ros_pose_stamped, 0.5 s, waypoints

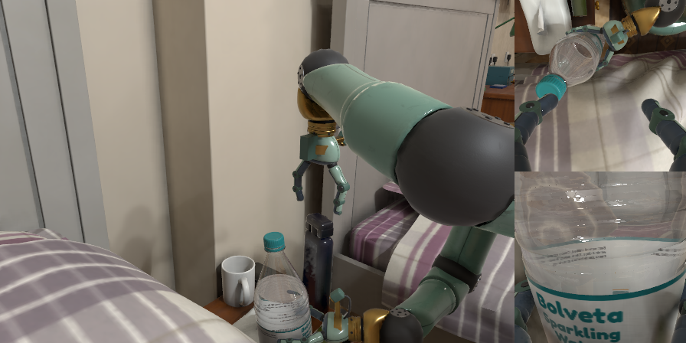R 432 -114 163, 96 -26 -9, -26 -97 0, 78, tips 0 -41 97, 0 48 96. L 395 -100 384, 0 0 -100, -66 75 0, 54, tips 0 33 96, 0 -33 97. Camera 504 416 605, -4 -95 -32, -100 4 0
right_pose: {position: {x: 0.4324, y: -0.1140, z: 0.1626}, orientation: {x: 0.731, y: -0.096, z: 0.670, w: 0.089}}
right_gripper: {position: 0.0782}
right_thumb: {thumb_x: 0.0000, thumb_y: -0.0412, thumb_z: 0.0973}
right_index: {index_x: 0.0000, index_y: 0.0479, index_z: 0.0963}
left_pose: {position: {x: 0.3953, y: -0.0996, z: 0.3840}, orientation: {x: 0.353, y: -0.936, z: 0.000, w: 0.000}}
left_gripper: {position: 0.0545}
left_thumb: {thumb_x: 0.0000, thumb_y: 0.0329, thumb_z: 0.0965}
left_index: {index_x: 0.0000, index_y: -0.0325, index_z: 0.0970}

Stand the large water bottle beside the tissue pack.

right_pose: {position: {x: 0.4256, y: -0.1121, z: 0.1603}, orientation: {x: 0.731, y: -0.096, z: 0.670, w: 0.089}}
right_gripper: {position: 0.0628}
right_thumb: {thumb_x: 0.0000, thumb_y: 0.0061, thumb_z: 0.0833}
right_index: {index_x: 0.0000, index_y: -0.0220, index_z: 0.0752}
left_pose: {position: {x: 0.4009, y: -0.1038, z: 0.3718}, orientation: {x: 0.353, y: -0.936, z: 0.000, w: 0.000}}
left_gripper: {position: 0.0523}
left_thumb: {thumb_x: 0.0000, thumb_y: 0.0319, thumb_z: 0.0965}
left_index: {index_x: 0.0000, index_y: -0.0316, index_z: 0.0970}
